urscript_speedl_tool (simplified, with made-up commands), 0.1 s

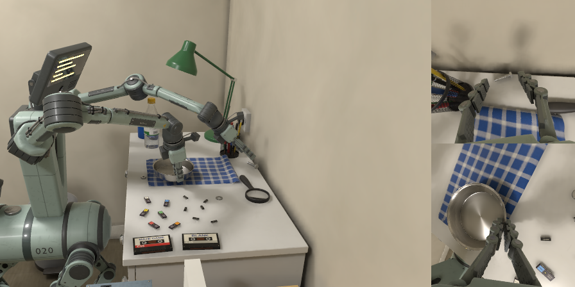R -97 601 1233, 8 91 41, 40 35 -85, 4. L 147 572 1411, 63 71 31, 44 0 -90, 68. Camera 641, 2 36 93, 100 -5 0

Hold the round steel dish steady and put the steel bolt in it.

right: speedl(in_tool([0.000, 0.000, 0.000, 0.00, 0.00, 0.00]), a=5)
right: rq_move(255)
left: speedl(in_tool([-0.023, 0.000, 0.056, 0.13, -0.01, -0.12]), a=5)
left: rq_move(105)
